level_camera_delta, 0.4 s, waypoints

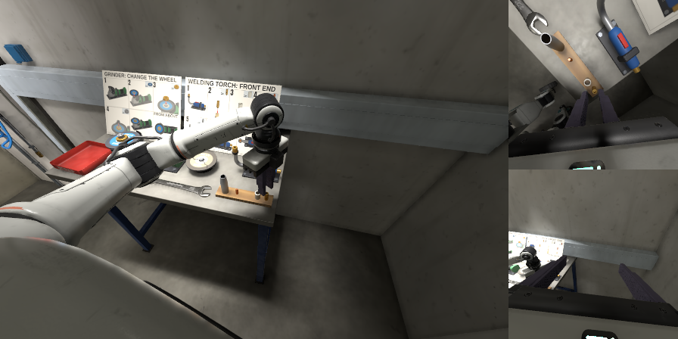R 363 43 118, 3 29 96, 99 9 -6, 128. L 37 432 373, 4 100 5, 68 -6 73, 26. Base. Head 25 43. Camera 511, 0 69 73, 100 0 0

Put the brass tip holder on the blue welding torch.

R500500500500500500500 L505501504495480504500 B500500500 E500500
